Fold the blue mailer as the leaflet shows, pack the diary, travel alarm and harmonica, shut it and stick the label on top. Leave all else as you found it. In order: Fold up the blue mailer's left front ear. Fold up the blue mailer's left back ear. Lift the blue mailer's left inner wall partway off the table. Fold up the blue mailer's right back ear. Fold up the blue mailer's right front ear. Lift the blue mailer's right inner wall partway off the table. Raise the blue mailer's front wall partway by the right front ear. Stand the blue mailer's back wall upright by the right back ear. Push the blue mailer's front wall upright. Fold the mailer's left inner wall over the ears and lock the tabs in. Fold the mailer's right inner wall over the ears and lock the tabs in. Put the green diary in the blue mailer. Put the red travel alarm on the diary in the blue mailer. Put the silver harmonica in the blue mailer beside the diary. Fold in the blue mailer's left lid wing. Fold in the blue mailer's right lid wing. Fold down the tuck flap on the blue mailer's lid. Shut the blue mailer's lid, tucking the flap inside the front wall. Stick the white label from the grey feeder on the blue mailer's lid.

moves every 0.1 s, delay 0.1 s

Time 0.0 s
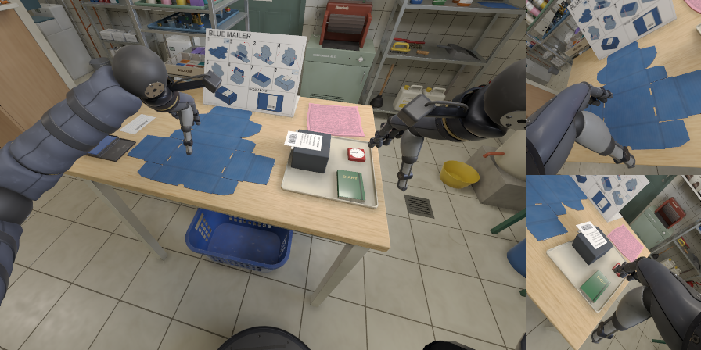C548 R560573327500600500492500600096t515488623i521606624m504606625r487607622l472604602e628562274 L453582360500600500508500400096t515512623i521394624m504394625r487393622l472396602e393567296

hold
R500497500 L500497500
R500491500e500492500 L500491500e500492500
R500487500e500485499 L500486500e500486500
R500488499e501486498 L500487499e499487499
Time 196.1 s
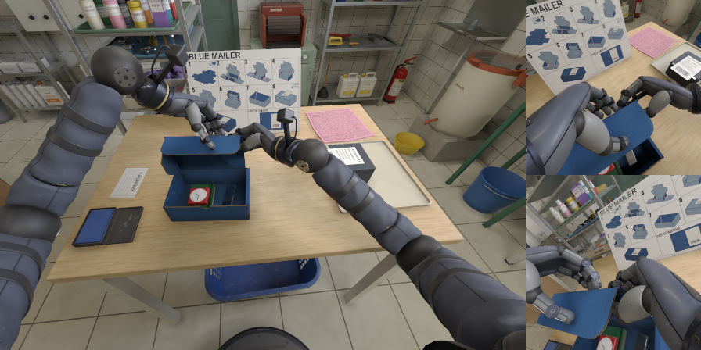C548 R476589360406534499499499600003t513534623i521551624m502553625r487555621l472555610e580610293 L469581355546585477482483403045t515486625i521426625m504425625r487425621l472423609e397581294

L500510504t498498499
L500507503501500500500t500493499i500502500m500502500
Lt500488498i500505499m500503499
Lt500483498i500506499m500504499
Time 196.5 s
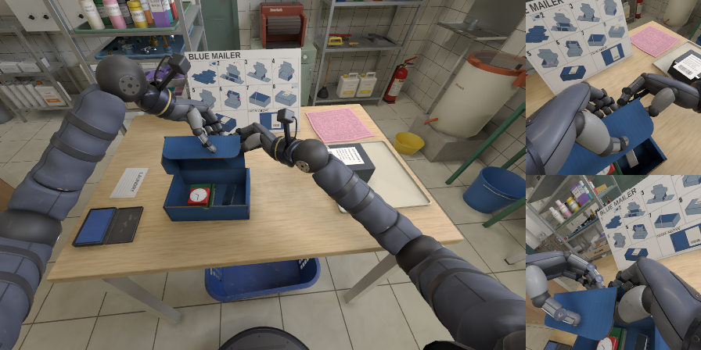C548 R476589360406534499499499600003t513534623i521551624m502553625r487555621l472555610e580610293 L469583355547585477482484403045t516486625i521427625m504426625r487425621l472423609e396583293

L501503502t500485498r500506500l500506500
Lt499488499r500507500
Lt499491499i500503500m500501500l500506500
Rt504528488i499490495m503488493l500498499 Lt499494499i500502500r500503500
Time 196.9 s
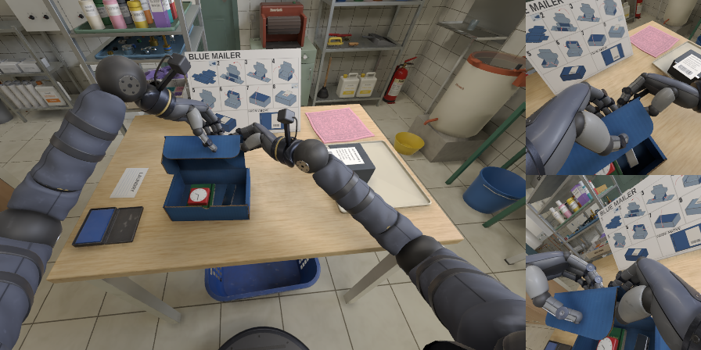C548 R476589360406533499499499600003t513535623i521552624m502553625r487555621l472555610e580610293 L469583355547585477482484403039t517482625i521428625m504428625r487430622l472428609e396583293

Rt501511497i499496499m501496498r500499500l500499500 Lt498495499i500501500r500501500
Rt500499500i500501500m499501500r500501500l500501500 Lt498496499m500500501
Rt499498500i500502500m497502500r500502500l499502500 Ll500501500
Rt499498500i500503500m499503500r500504500l500502500 Lt498496500
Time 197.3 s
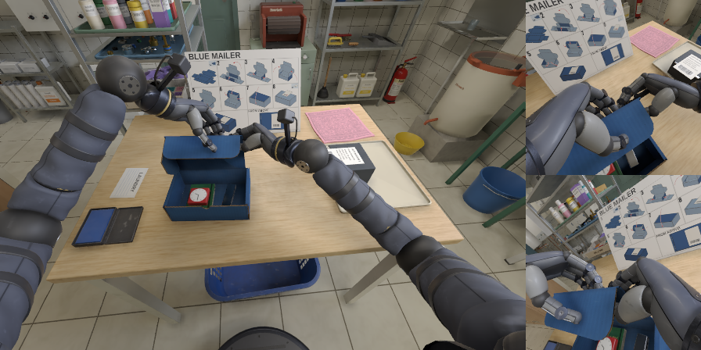C548 R476589360406534500499499600006t514532624i521553625m503554625r487555621l473555610e580610292 L469583355547586477482484403040t517483624i521428625m504428625r487431622l472430609e396583293

Rt500497499i500504500m499504500r500505500l500504500
Rt501490500i500513501m499513501r500510500l500513500
Rt502481500i500521501m500516500r500514501l499517500
Rt503481500r500512501l500517500 Li500498500m500497499r500494500l500492500
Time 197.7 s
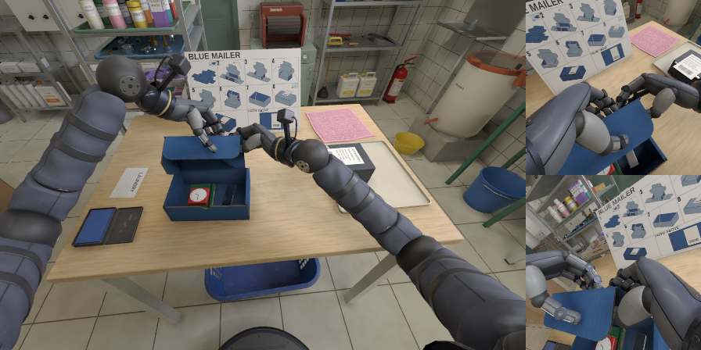C548 R476590360406534500500500600021t513526624i521562625m502563625r487564621l472564610e580610292 L469583355547586477482484403041t516484625i521428625m504428626r487431622l472431609e396583293

Rt503484499i500511500m502511500r500511501 Lt499496499
Rt504490499l501506499 Li500497501m500498500r500494500
Rr500504500 Lt498494499i500498500r500498500
Rt504497500 Lt497493499i500499500
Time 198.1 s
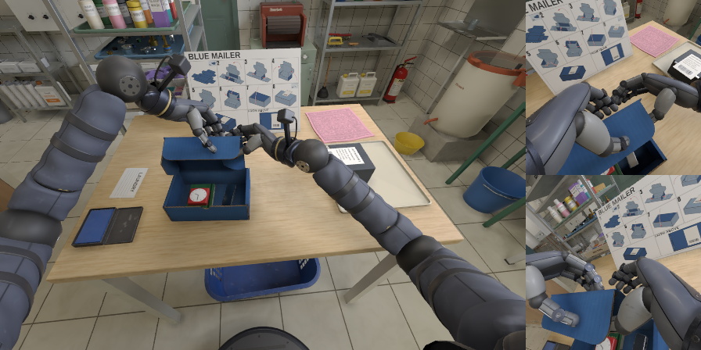C548 R476590360406534500499500600052t514509623i521576625m504576625r487577622l473578609e580610292 L469583355547586477482484403046t517486624i521426626m504425625r487425622l472423610e396583293

Rt504500501 Lt497491500
Rt504501501 Lt497490499
Rt504502501 Lt496489499
Rt504503501 Lt496489499
Rt504503501 Lt496489499
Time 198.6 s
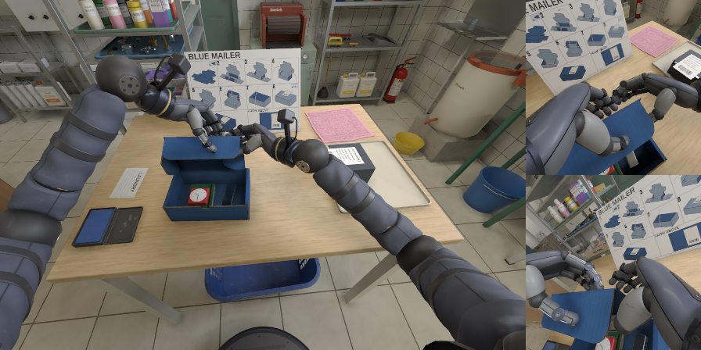C548 R476590360406534500499500600052t514510624i521577625m504577625r487577622l473579609e580610292 L469583355547585477482484403045t516485625i521425625m504425625r487425622l472423609e396583293

Rt504503500 Lt496489499
Rt504503500 Lt497489499
hold
R501498498 Lt497490498
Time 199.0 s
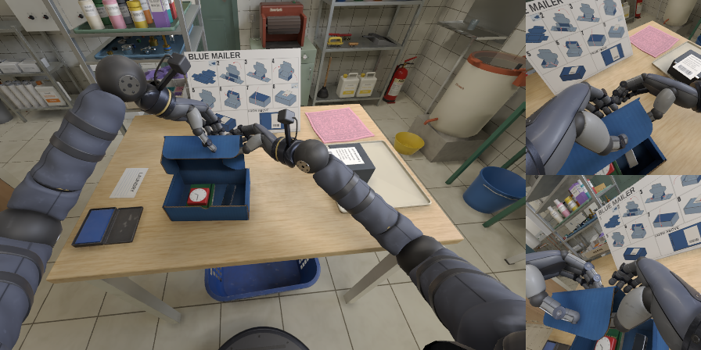C548 R476590360406534499499500600047t515514624i521577625m504577625r487577622l473579609e580610292 L469583355547585477482484403041t515482625i521425625m504425625r487425622l472423609e396583293

R503498497t504501500
R505497496t504500500
R507497495
R508498495500499500500t504498500 Lt497492499
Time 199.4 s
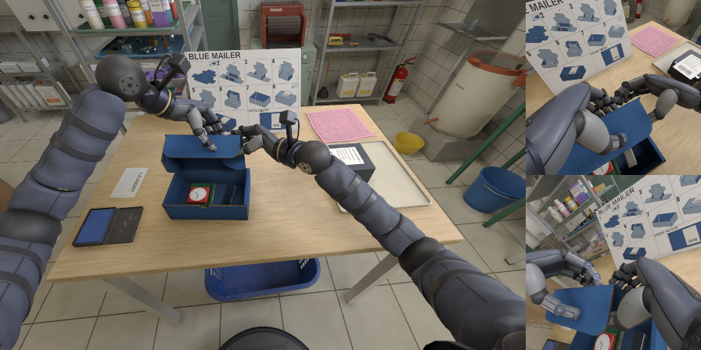C548 R477590359406534500499500600045t515517624i521577625m504577625r487577622l473579609e581610291 L469583355547585477482484403040t515480624i521425625m504425625r487425622l472423609e396583293

R509498496
R513500496e515495497 Lt497493499
R517502497t503498500 Le497499499
R522504501t502498500 Lt498495499
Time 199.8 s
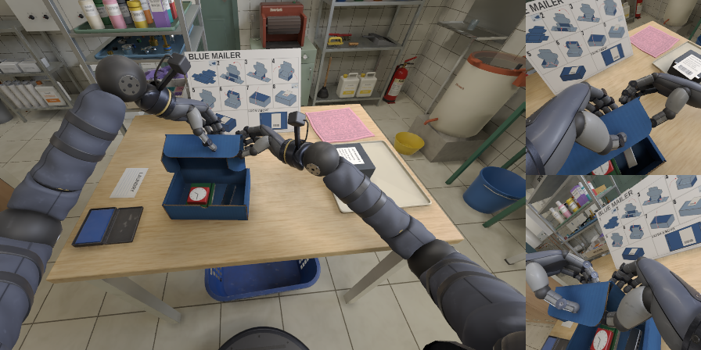C548 R481589357406534499498499600046t517516624i521577625m504577625r487577622l473579609e586609290 L469583355547585477482484403039t515479624i521425625m504425625r487425622l472423609e396583293

R527504507t499499500
R535502517t497502500 Li500501500
R542499526499500499500 Lt499497499
R535497522499500498500t498502500
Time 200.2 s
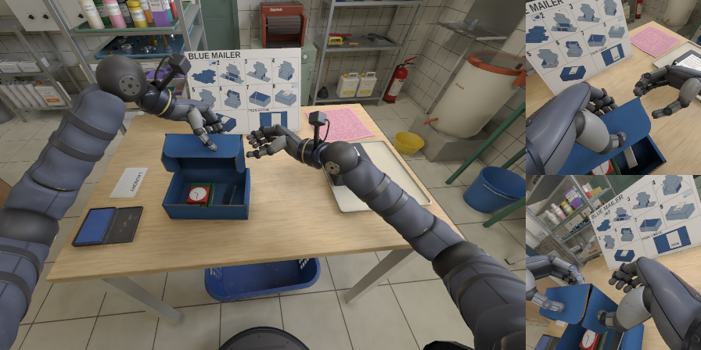C548 R493590360406534499499499600047t517515624i521577625m504577625r487577622l473579609e596604287 L469583355547586478482484403039t514478624i521424625m504425626r487425622l472423609e396582293

R520499509499501495500t499501500 Lt499498499i501502500
R502507485498502484500
R491514464497503472500 Lt500498500
R486520452496504466500 Li500501500
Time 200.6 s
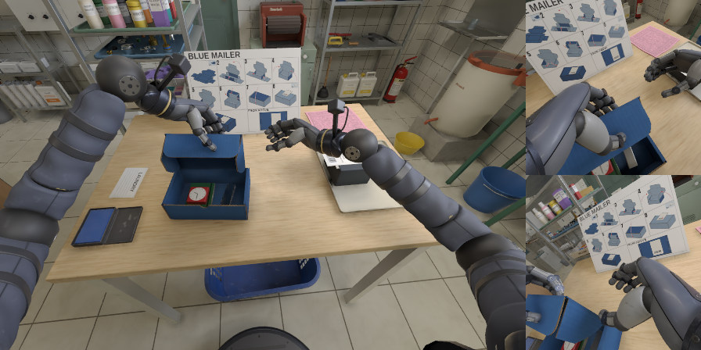C548 R502591363410544499500502600045t515517624i521577625m504577625r487577622l473579609e602598288 L469583355547586478482484403039t514479624i522425625m504425625r487425622l472423609e395582293

R483523452496505465500 Lt500498500
R482523464498503474500 Lt500499500i499501500
R481521478499501486500
R481520490499500494500
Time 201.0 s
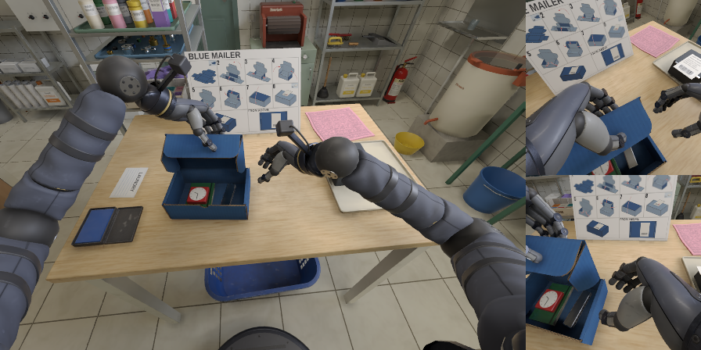C548 R497601345438579501508505600045t515517624i521577625m504577625r487577622l473579609e595596295 L469583356547586478482484403039t515480624i521425625m504425625r487425622l472423609e396582293

R482518497e484507504 Lt499499500
R486515500e490505501 Li500499500
R491512501e494505499
R496511500e497505498
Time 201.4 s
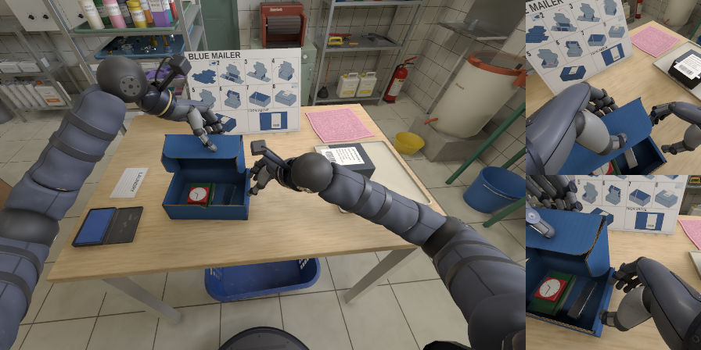C548 R490609342443582500508505600045t515517624i521577625m504577625r487577622l473579609e589600297 L469584356547586478482484403040t515481624i521426625m504425625r487425622l472423609e396582293

R498508500
R499507500
R499507500i499500500 Lt500499500
Rt499500500
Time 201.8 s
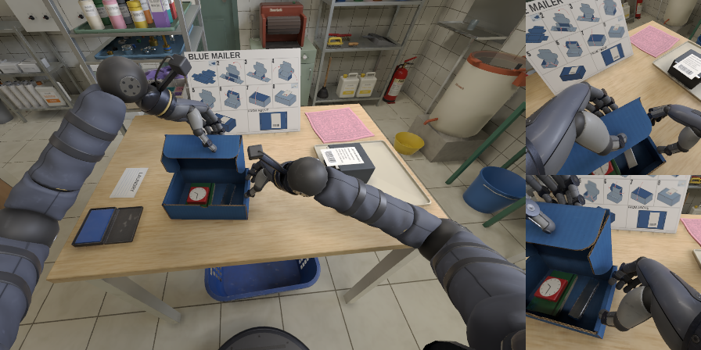C548 R489611343442582501508504600045t516517624i522576625m504577625r487577622l473579609e588601297 L469583356546586478482484403041t515481624i521425625m504425625r487425622l472423609e395582293

hold
Ri499501500 L500502500
Rt498500500 L500508491
L499515481502501499500
Ri499501500 L499519475513501497500
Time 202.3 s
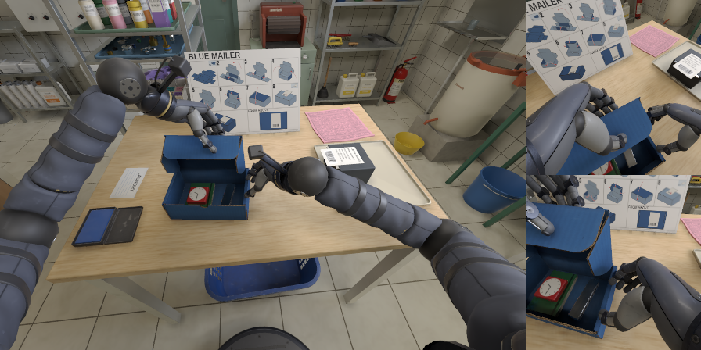C548 R489611342442582501508504600045t516517624i521576625m504577625r487577622l473579609e588601297 L469584354546586478482484403041t515481624i521425625m504425625r487425622l472423609e394583292

L499521472525501495500
Rt497500500i499501501 L498523471532500494500
Ri499501501 L498525473533500494500
L499525477530501494500
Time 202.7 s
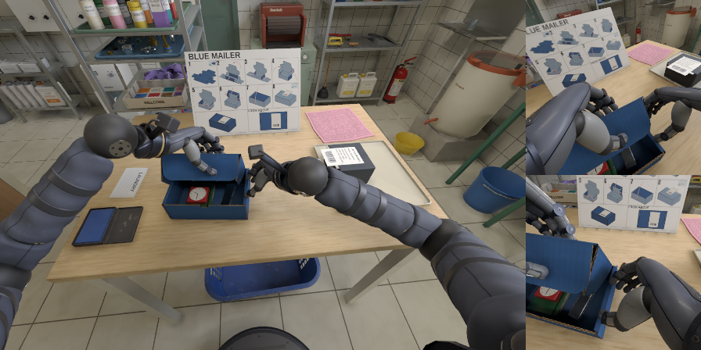C548 R489611343442582501508505600045t516517624i521577625m504577625r487577622l473579609e588601297 L469592344551586504481516403041t516481624i521425625m504425626r487425622l472423609e384595274

L500524483525501495500t498499500
L500516491515500497500
L500508498506500498500m500501499
Rt498500501
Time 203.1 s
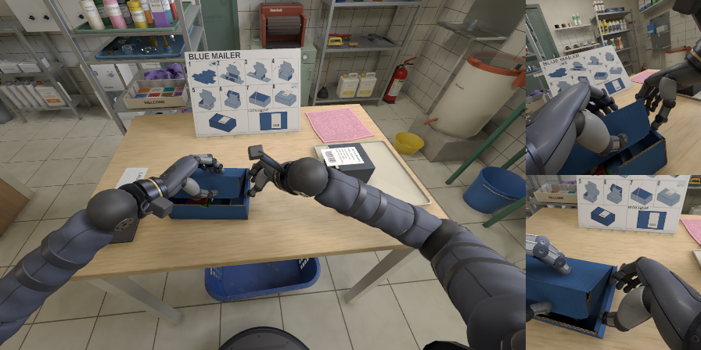C548 R489611343442582501508504600045t515517624i521577626m504577625r487577622l473579609e588601297 L469600337557576532483549415042t515482624i521425625m504424626r487424622l472423609e380604251

L500501502500500500500
L500501502
Lt499497500
Rt498499500i500501500
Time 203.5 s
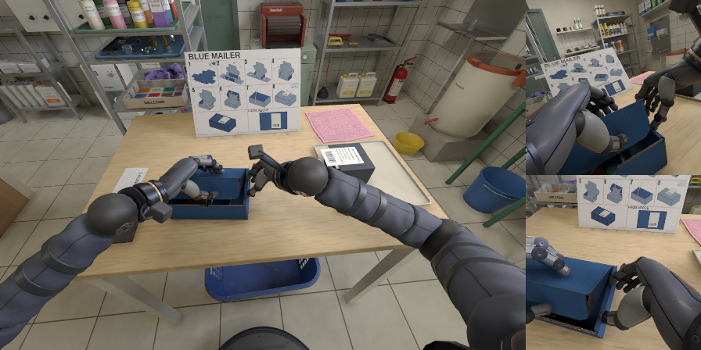C548 R489611343442582501508505600044t515517625i521577626m504577625r487577622l473579609e588601297 L469600337557575533483550415042t515482624i521425625m504425625r487424622l472423609e380605250

L499505501503501499500m501501500
L498509498507502498500
Rt498499499 L497512496509502498500
Ri500501500 L497513496509501498500r501501499
